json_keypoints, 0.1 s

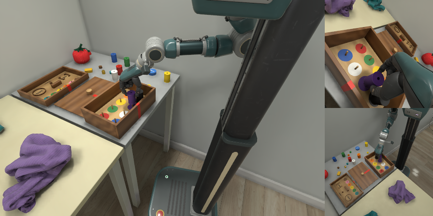R 315 -141 95, -1 0 -100, 99 10 -1, 19, tips 15 23 124, 15 67 125, 6 45 62, -10 42 56, -22 42 51. Base. Camera 86 416 550, 12 -73 -67, -98 -18 3
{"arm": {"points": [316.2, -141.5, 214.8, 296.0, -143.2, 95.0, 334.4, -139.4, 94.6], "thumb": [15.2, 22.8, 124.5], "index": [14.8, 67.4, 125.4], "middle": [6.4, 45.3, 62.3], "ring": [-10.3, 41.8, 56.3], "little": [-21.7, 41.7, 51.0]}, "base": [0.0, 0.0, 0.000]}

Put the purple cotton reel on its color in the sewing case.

{"arm": {"points": [317.6, -142.7, 212.8, 304.2, -142.7, 92.9, 327.6, -140.3, 92.6], "thumb": [16.3, 37.5, 121.3], "index": [16.7, 53.7, 122.2], "middle": [6.4, 44.5, 62.8], "ring": [-10.5, 42.0, 56.0], "little": [-21.1, 40.9, 51.6]}, "base": [-0.1, 0.2, 0.000]}
